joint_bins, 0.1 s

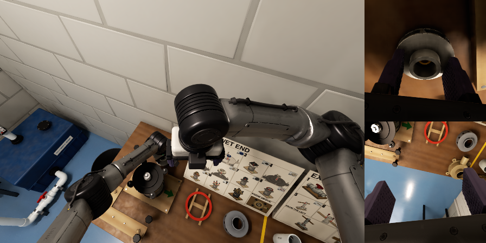R joints 78 19 -66 121 91 -113 100, 378 -32 490, 0 0 -100, 0 -100 0, 94. L joints 47 9 -73 48 51 -69 75, 559 96 35, -1 1 -100, -57 82 1, 54. Torso joints 520. Base. Camera 230 -1 876, 54 -1 -84, -2 -100 0

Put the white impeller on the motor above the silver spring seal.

128 128 128 128 128 128 128 255 128 127 128 126 128 129 127 146 128 128 128 128
